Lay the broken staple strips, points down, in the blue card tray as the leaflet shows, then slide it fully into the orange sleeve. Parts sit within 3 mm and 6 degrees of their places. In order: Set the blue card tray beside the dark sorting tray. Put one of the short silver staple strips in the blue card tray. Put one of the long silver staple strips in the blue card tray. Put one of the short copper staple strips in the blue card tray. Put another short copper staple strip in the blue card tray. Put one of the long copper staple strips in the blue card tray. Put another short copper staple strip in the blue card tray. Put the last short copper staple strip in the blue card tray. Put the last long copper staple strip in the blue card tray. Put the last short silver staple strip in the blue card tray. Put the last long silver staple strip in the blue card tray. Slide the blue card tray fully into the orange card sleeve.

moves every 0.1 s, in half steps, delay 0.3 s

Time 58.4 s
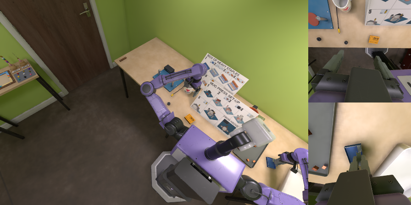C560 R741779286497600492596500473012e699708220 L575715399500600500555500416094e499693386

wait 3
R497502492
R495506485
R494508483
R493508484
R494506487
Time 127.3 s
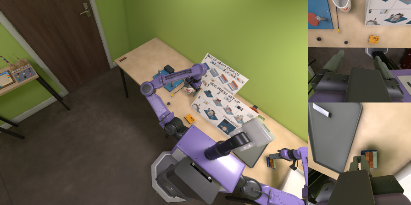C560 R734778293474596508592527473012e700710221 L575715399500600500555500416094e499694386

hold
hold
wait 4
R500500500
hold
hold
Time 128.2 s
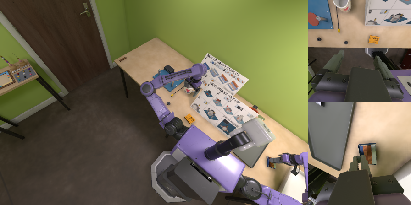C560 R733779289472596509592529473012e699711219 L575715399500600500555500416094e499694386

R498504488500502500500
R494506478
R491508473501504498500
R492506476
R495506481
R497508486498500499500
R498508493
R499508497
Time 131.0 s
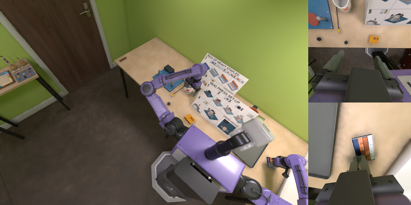C560 R732785282500600500595500469012e694714209 L575715399500600500555500416094e499694386

hold
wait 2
R500492500
R500476500
R497462512500494500500
R492456536500484500500
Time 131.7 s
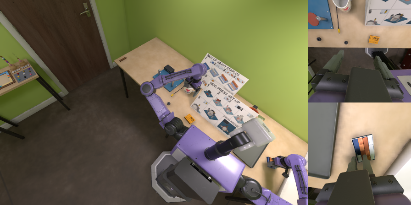C560 R732785282500600500595500469021e694714209 L575715399500600500555500416094e499694386

R487464559500472500500
R485478576500464500500
R485492582500460500500e531486564
R484498584500458500500e529492567
R484500584500458500500e526494570
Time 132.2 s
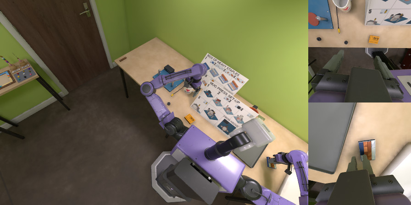C560 R731777289500600500598500480021e695712212 L575715399500600500555500416094e499694386

R482500583500458500500e523488573
R484500584502458501500e519488572
R484500584502460501500e516490575
R484500584502460501500e512494573
R482500583500460500500e510500579
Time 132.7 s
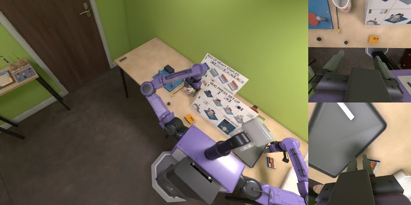C560 R727777310500600500599500516021e702708231 L575715399500600500555500416094e499694386

R481502585500460500500
R483506586501460498500
R484510578503464499500
R489510560503472499500
R494510538502482501500
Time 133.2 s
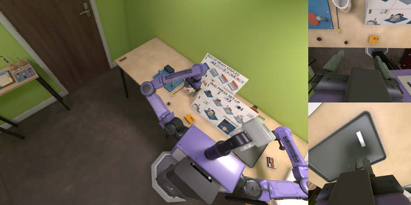C560 R723777327499600499590501543021e704708245 L575715399500600500555500416094e499693386

R497504518
hold
R500500500
hold
hold
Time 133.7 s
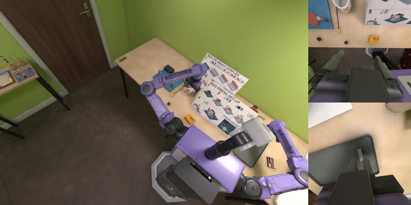C560 R721779338499600500582500558021e704709257 L575715399500600500555500416094e499694386

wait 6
R502514501499498497500
R503528503
R501536503
R502532501
R500520500
hold
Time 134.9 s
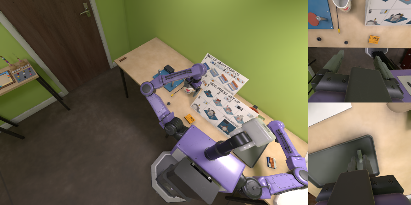C560 R722782338501600500581500558021e704709258 L575715399500600500555500416094e499693386

hold
hold
R500500500500500500489
hold
R500500500500500500497
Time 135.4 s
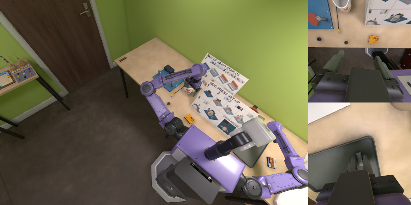C560 R722785338501600500581500558021e704711258 L575715399500600500555500416094e499693386

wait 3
R500482500e500500494
R501466496500502500500
R506452479499512504500
R512454459499522508500
R516468442497532512500
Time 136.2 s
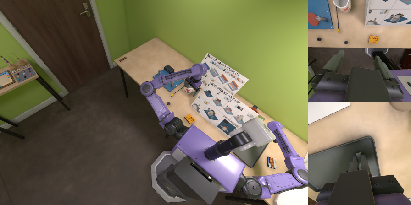C560 R722784338501600500581500558012e704711258 L575715399500600500555500416094e499694386

R517486434497536514500
R517496429497540514500
R520500428499540514500
R519498430501540513500
R519500430500540515500e496510440
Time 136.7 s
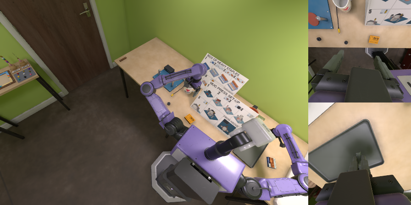C560 R724777328494600499591506541012e704708250 L575715399500600500555500416094e499694386

R518500432501540513500e494514439
R518500432501540513500
R518500432503538514500
R520500433503538514500
R522504429504538512500
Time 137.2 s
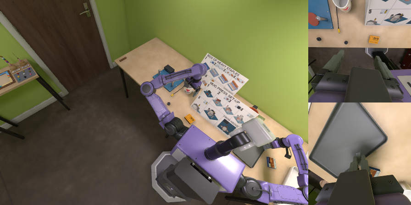C560 R729777312483599503598516511012e704709236 L575715399500600500555500416094e499694386

R522508429504538512500
R518512438505532510500
R514510454503524508500
R508508475
R504504489
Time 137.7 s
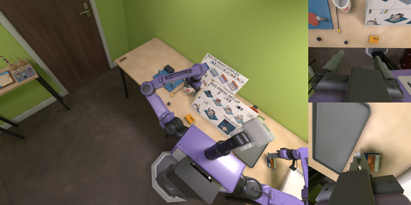C560 R734778295475596514594527480012e699711220 L575715399500600500555500416094e499693386

R501502498500500500500
hold
hold
hold
hold
hold
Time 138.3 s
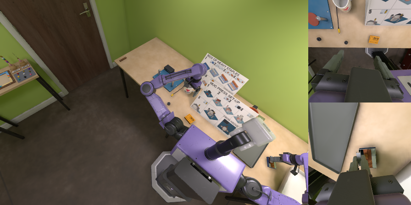C560 R735779292475595516593529475012e698712218 L575715399500600500555500416094e499693386

hold
R500506500
R500512500
R500516500
R500512500
R500510500
R500508500
R500506496
R498502493
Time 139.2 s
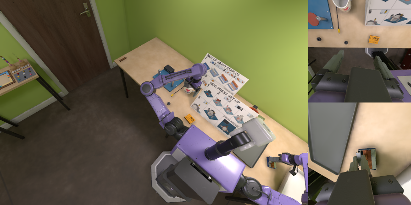C560 R735781292475595516593529475012e698712218 L575715399500600500555500416094e499693386

R498500493
R498500495499502502500
R499502497492502503500
R500502500483500504500
R506502502
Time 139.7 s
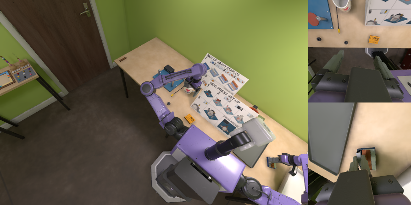C560 R735782291475595516593529475012e698712217 L575715399500600500555500416094e499693386

R508502501490500503500
R509502499
R505500498499500497500
R501500498496500483500
R497502501491500468500
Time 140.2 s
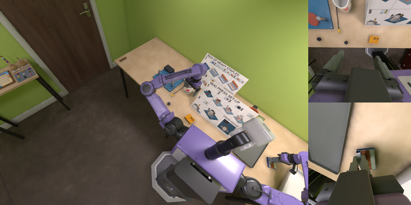C560 R735783291472596508592529472012e700712222 L575715400500600500555500416094e499693386

R495504502488500459500
R495504502488500459500
R497506501492500471500
R500508500495500485500
hold
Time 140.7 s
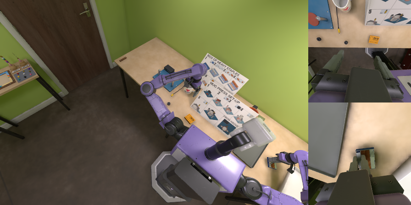C560 R736783291487599504595514471012e699711219 L575715399500600500555500416094e499693386

hold
hold
hold
hold
R500500500500500500510
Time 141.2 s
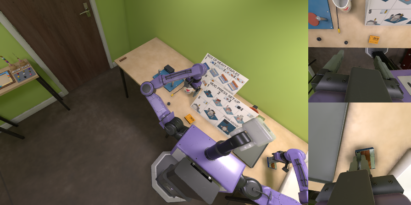C560 R735785291500600500596500471012e698711218 L575715399500600500555500416094e499693386

hold
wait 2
R498494499
R501486498
R504478491
R511474477
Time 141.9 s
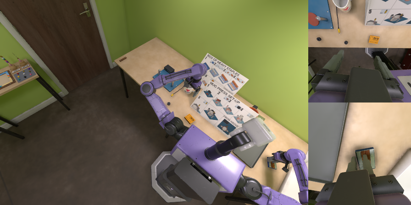C560 R735784291500600500596500471022e698711218 L575715399500600500555500416094e499693386

R516478470500500500540
R516486470500500500540
R511496478499500502540
R504500489499500502513
hold
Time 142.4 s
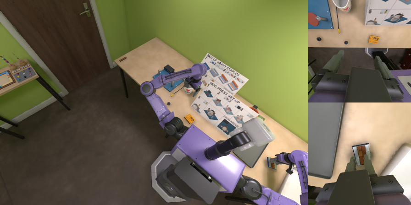C560 R737780287500600500596500471043e697711215 L575715399500600500555500416094e499693386

hold
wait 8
R503516499501502498500
R504532500
R503546499
R502544501
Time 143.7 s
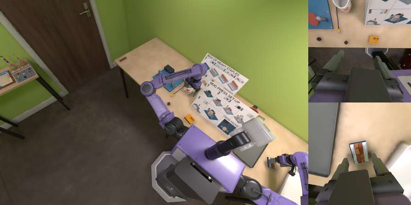C560 R738780285499600500596500471071e696711214 L575715399500600500555500416094e499693386

R500530500
hold
hold
hold
R500498500500500500480
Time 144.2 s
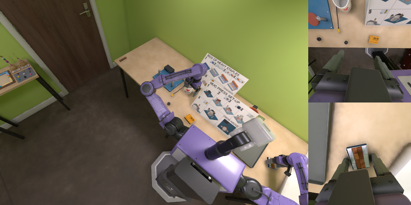C560 R739788285500600500595500470071e697712215 L575715399500600500555500416094e499693386

hold
hold
hold
R499500502500500500496
hold
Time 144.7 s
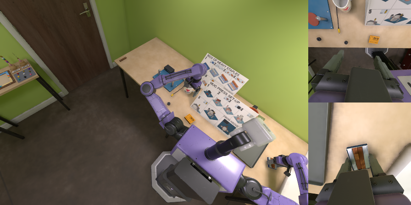C560 R739788285500600500595500470055e697712215 L575715399500600500555500416094e499693386

R500500500
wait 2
R496478500500498500500 L503520497501514496481
R491454505500494500500e494500487 L505540493502526494500
R484418509500490500500e493498484 L507556488503538493500
R479394511500488500500 L507560488504540491500
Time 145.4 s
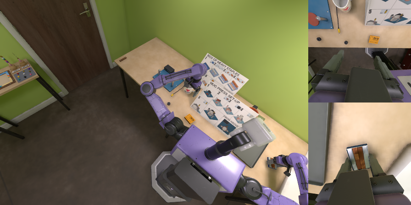C560 R739788285500600500596500470055e697712215 L575715399501600501553500415075e499694386

R468378515500486500500 L509560488504540491500
R458380520499484502500 L509562488504540491500
R436392531497482501500 L510560487502540490500
R417408541497480501500 L510560487502542490500
R397436550497480501500 L510560487502540490500
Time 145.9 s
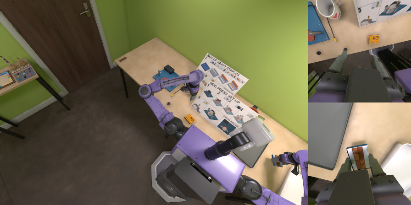C560 R733765287501600501598500479055e695711212 L577728397507600502526500403075e495703386

R386460554499482502500 L508560486501540492500
R379482556499482502500 L508560486499540491500
R378492557501482503500e515482538 L510560487497542490500
R376500559501482503500e518482548 L510560487497542490500
R375500560501482503500 L508560484497540490500
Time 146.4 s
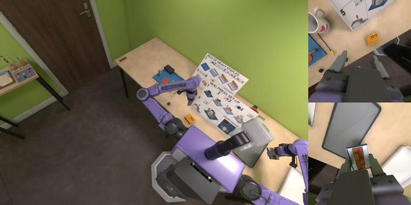C560 R711751298501600500600499494055e697706216 L579742394514599499494500400075e491711383

R373500560500482500500 L508560484497540490500
R373500560500482500500 L508560484497540490500
R373502560499482502500 L508560486497540490500
R376502559501482503500e508466600 L506560485497540490500
R376500559501482503500e503468607 L506560485495540491500
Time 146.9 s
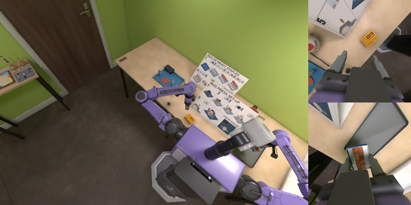C560 R684751311501600500600499508055e701699229 L581756390520598491463500407075e489716381

R374500558501482503500e494468614 L507560483495540491500
R373500560501484503500e485466621 L507558483495540491500
R373502560501484503500e475470623 L507560483495540491500
R373500560502482501500e464470623 L506558485494540493500
R376502559502482501500e453476624 L505554487493536495500
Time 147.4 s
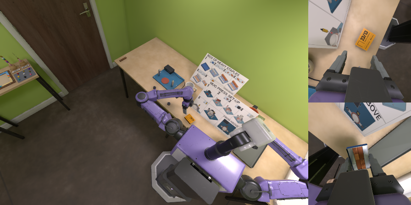C560 R659751323501600500598499520055e702693248 L582768387522596482438500422075e488718380

R376506559501480503500e445486622 L504534491495524496500
R378516557501480503500e441498617
R387542552501474503500e442520610 L501502498501504498500
R401570545502470501500e448544600
R427598533501468503500e462562580
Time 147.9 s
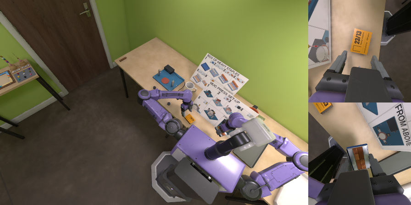C560 R632752336501600500594500533055e693686276 L584780384520594472420500440075e491715383

R450610523501470503500e474574561
R471596514501474503500e487566538
R480574507502480501500e492554525
R490540503502488501500
R494520500
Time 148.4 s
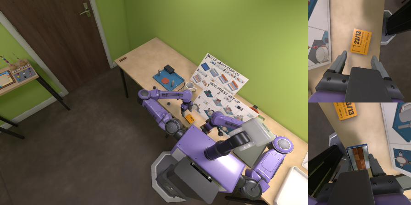C560 R614771345500600499584500555055e681698299 L584780384520594473419500441075e491716383

hold
hold
hold
L506514496500502500500
L514528493500504500500
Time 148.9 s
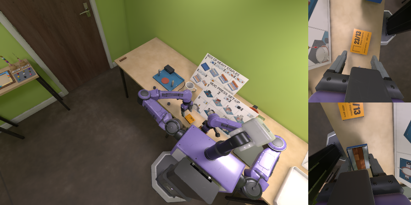C560 R612777345500600500581500559055e681702300 L584780384520594473419500441075e491715383

L515538489
L511538487
L506526491
L502512494
hold
hold
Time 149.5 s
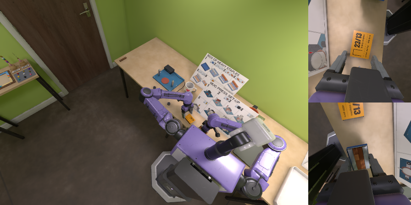C560 R612777345500600500581500559055e681702300 L586785383519594472418500443075e495713387

L500500500500500500480
L500500500
hold
hold
hold
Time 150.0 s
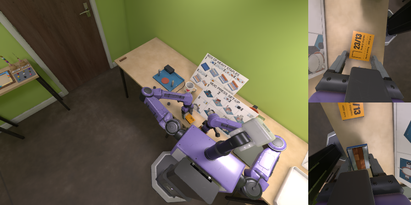C560 R612777345500600500581500559055e681702300 L586787382520594472418500443058e495712387

L500500500500500500496
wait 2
R490508515
R479518531500502500500
R466532547500504500500
R464542554e451536543
R468546548e458538535
R479542532503502499500e472534523
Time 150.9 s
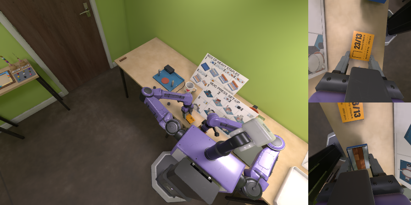C560 R611778347500600500581500559055e679703302 L586787382520594472418500443057e495712387

R490530515
R496518505
R499508502
hold
R500500500
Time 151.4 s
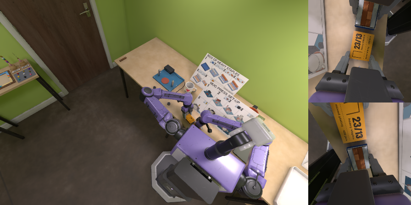C560 R605788356500600500582500557055e670710309 L586787382520594472418500443057e495712387

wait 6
R496498505499500502500
R492498510
R489496513
R489498513
R490498513
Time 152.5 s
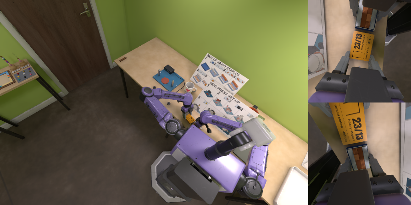C560 R604788357500600500582500557055e670710310 L586787382520594472418500443057e495712387

R491500512
R491500512
R490500513
R487500516
R486500520e481508510
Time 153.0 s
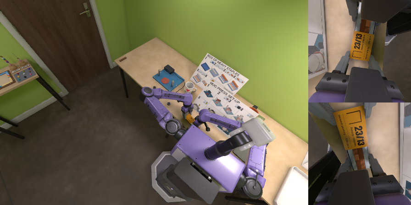C560 R602788360500600500582500557055e667710311 L586787382520594472418500443057e495712387

R486500518e484514509
R490498515e486512507
R494500509e489506506
R496500505
hold
